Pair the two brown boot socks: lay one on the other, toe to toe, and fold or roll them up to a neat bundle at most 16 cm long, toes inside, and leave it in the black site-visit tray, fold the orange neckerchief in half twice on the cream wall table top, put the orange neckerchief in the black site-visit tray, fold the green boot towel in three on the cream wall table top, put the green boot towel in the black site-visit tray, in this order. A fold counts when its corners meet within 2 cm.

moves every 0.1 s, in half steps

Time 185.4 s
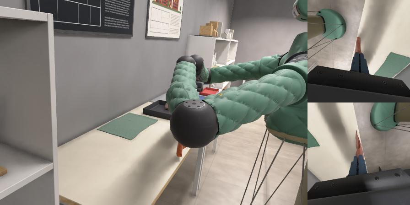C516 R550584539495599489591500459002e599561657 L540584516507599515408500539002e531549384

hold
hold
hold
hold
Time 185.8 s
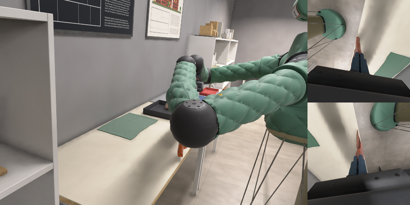C516 R550584539495599489591500459002e599561657 L540584516507599515408500539002e531549384

hold
hold
hold
hold
hold
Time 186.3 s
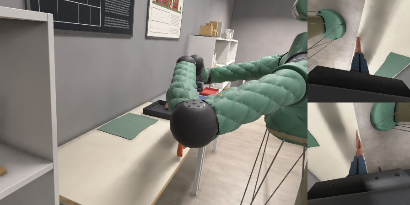C516 R550584539495599489591500459002e599561657 L540584516507599515408500539002e531549384

hold
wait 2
R503496501500500500509
hold
hold
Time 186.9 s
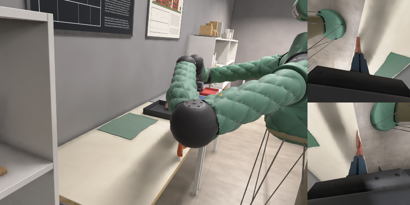C516 R550584539495599489591500459003e599561657 L540584516507599515408500539002e531549384

R504498503
R505498504
R506498506 L504496503
R506498506
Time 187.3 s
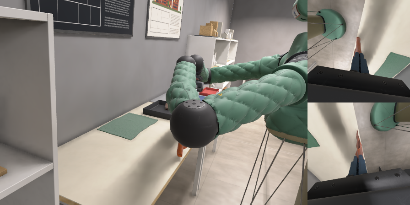C516 R551584539495599489591500459003e599561658 L540583516507599515408500539002e531549384

R507496508 L503496501500500500500
R507496508
R507498508
R506498506
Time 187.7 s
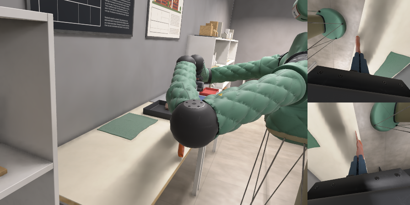C516 R551585540495599489591500459003e600561659 L540583516507598516408500539002e531549384

hold
hold
hold
hold
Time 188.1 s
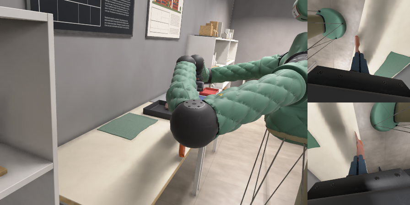C516 R551585540495599489591500459003e600561659 L540583516507598516408500539002e531549384

hold
hold
hold
hold
R506496506
